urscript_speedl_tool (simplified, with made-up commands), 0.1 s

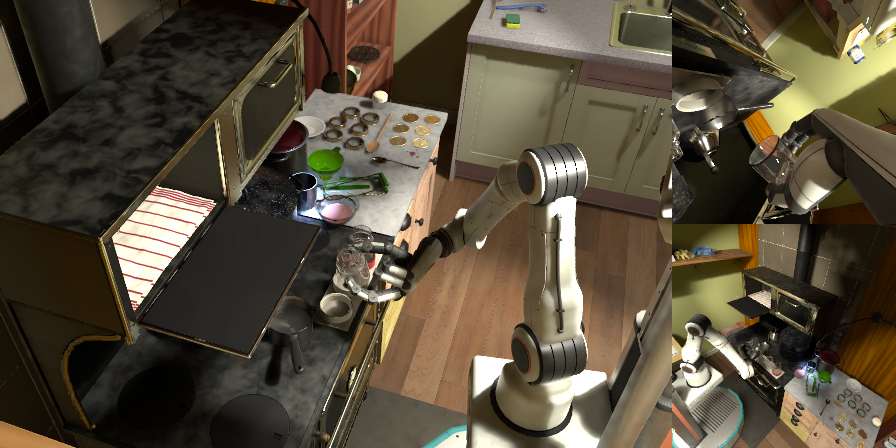R 42 1103 1096, -98 -18 5, -12 37 -92, 60, tips 22 25 177, 34 107 178, 9 107 178, -14 61 80, -31 59 72. Base. Camera 2056, 0 66 75, 100 0 0

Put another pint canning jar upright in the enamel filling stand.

speedl(in_tool([0.044, -0.031, 0.032, 0.59, -0.14, 0.31]), a=5)
rq_move(170)
set_thumb([0.000, 0.000, 0.000])
set_index([0.000, 0.000, 0.000])
set_middle([0.000, 0.000, 0.000])
set_ring([0.000, 0.000, 0.000])
set_little([0.000, 0.000, 0.000])
set_base([0.000, 0.000, 0.00])
